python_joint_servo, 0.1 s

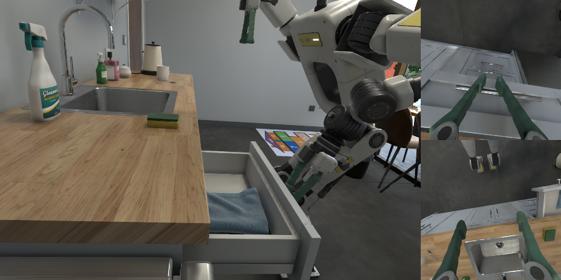R joints 163 3 -91 99 -83 42 -172, 432 6 1194, 0 0 -100, 0 100 0, 124. L joints 137 107 -138 122 -37 -23 92, 379 566 781, 43 -1 -90, 0 100 -1, 24. Torso joints 404. Camera 677 1175 1164, -10 -93 -34, -99 8 8
right.servo_j([2.853, 0.049, -1.594, 1.719, -1.456, 0.731, -3.003])
right.gripper.move(0.124)
left.servo_j([2.392, 1.874, -2.403, 2.135, -0.646, -0.409, 1.599])
left.gripper.move(0.024)
torso.move(0.404)

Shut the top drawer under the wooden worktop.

right.servo_j([2.853, 0.048, -1.596, 1.715, -1.456, 0.732, -3.008])
left.servo_j([2.283, 1.684, -2.346, 2.060, -0.557, -0.390, 1.709])
